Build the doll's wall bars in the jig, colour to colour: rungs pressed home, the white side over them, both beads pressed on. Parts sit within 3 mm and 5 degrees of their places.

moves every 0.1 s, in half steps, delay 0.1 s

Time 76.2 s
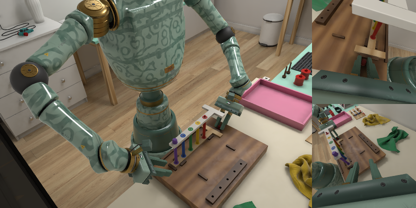C539 R494661371571565527534502406030e408580389 L551694444451571450428500569017e575629540

L500498500
L502486502
L504470504
L506446505
L505428507
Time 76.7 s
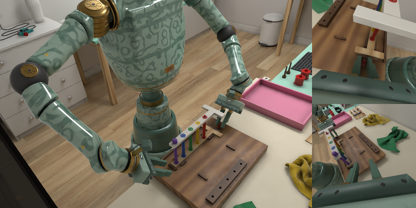C539 R494661371571565527534502406030e408580389 L552688445452571449428500569017e578627542

L504410504
L502402502
L502398500
L498400498
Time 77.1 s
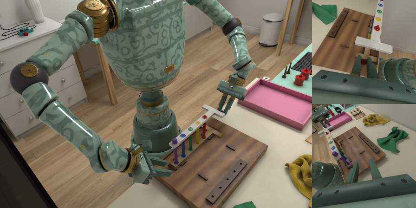C539 R494661371571565527534502406030e408580389 L552668446452571449428500569017e585620545

L481408486
L461420472
L438448458
L427476449e478520436
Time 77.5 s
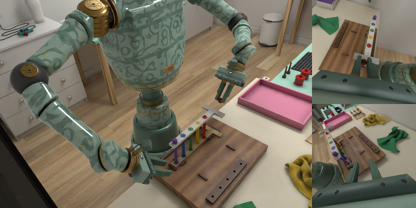C539 R494661371571565527534502406030e408580389 L545652440451572450428499569017e589616539

L427496449e446552440
L438506458e392594455
L456518474e388588475
L479530488e428550493
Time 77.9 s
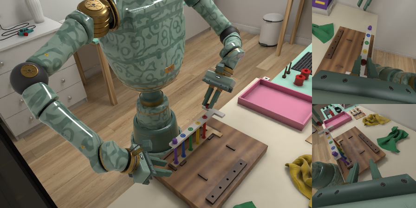C539 R494661371571565527534502406030e408580389 L532653431451571450428499570017e571630529

L494528495
L500518500
L500510502
hold
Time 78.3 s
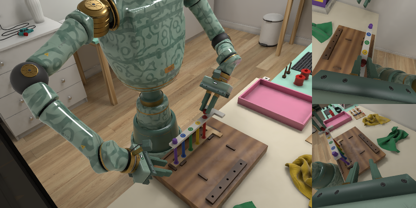C539 R494661371571565527534502406030e408580389 L532657431451571450428500569017e568633529

L500502500
L500502500
hold
hold
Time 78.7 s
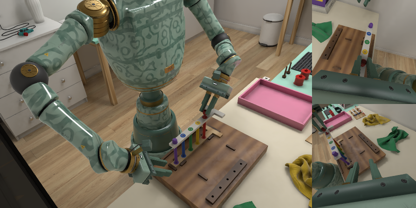C539 R494661371571565527534502406030e408580389 L532658431451571450428500569017e568633529

hold
L500502502
L498508502
L498510500
L500508500
L500508500
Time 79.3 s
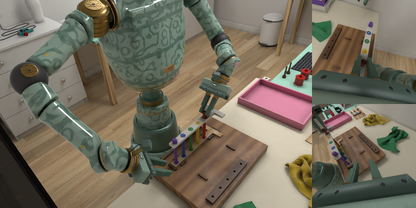C539 R494661371571565527534502406030e408580389 L531659431451571450428500569017e567633529

L500510502
L500512502
L500514502
L500518500
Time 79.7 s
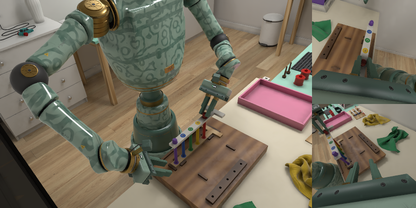C539 R494661371571565527534502406030e408580389 L531662431451571450428500569017e566634530

L498520500
L500522502
hold
hold
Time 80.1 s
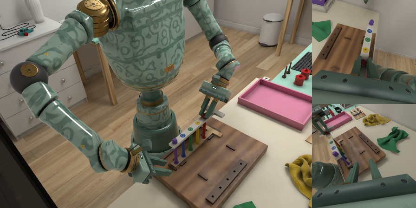C539 R494660371571565527534502406030e408580389 L531662431450570448428500569017e566634530

L500510502
L500500502504500498513
L500498502
hold
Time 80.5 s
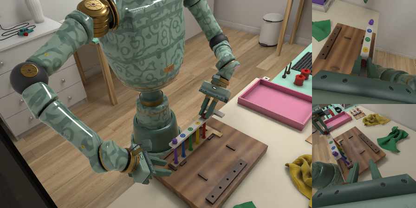C539 R494661371571565527534502406030e408580389 L531663431451571449428499569030e566634530

hold
L500496500
L500484500
L504472504
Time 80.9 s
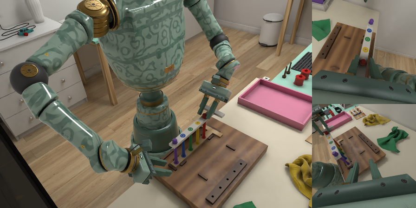C539 R494661371571565527534502406030e408580389 L531662431451571450428499569030e566634530

L514460521498496502500
L528454543494492503500
L542462564491488507500
L553476578489486509500e514494606
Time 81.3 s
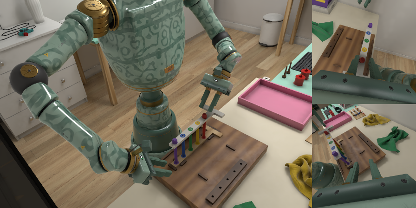C539 R494661371571565527534502406030e408580389 L535654437452569446425500567030e571632539

L556482584489486509500e507490617
L554484584487486509500
L553484578489486509500
L547486571489488509500
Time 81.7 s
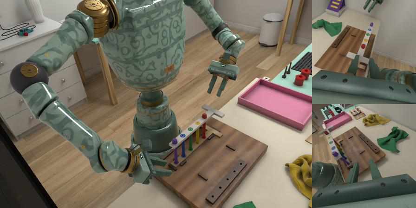C539 R494661371571565527534502406030e408580389 L547650454454561435419500558030e573628563

L535490552491492507500
L523494532496494504500
L512496517
hold
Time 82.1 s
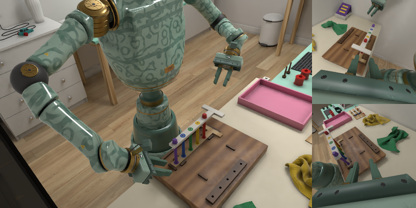C539 R494661371571565527534502406030e408580389 L553648463456556430415500553030e573623574

L502500502
hold
hold
hold
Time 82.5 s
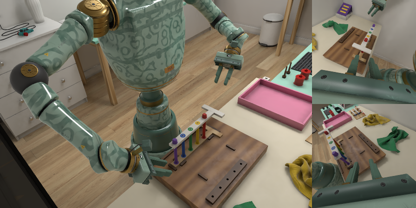C539 R494661371571565527534502406030e408580389 L554648464456556430415499553030e573623574

hold
hold
hold
hold
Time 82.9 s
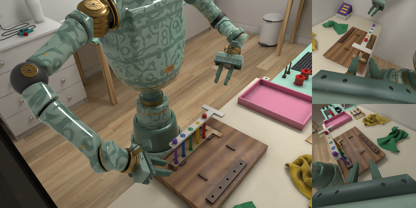C539 R494661371571565527534502406030e408580389 L554648464456556430415499553030e573623574

hold
hold
hold
hold
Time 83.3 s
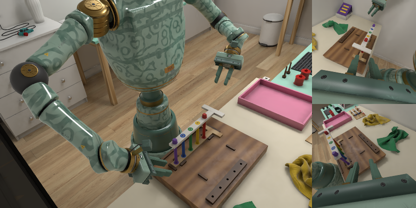C539 R494661371571565527534502406030e408580389 L554648464456556430415499553030e573623574

done
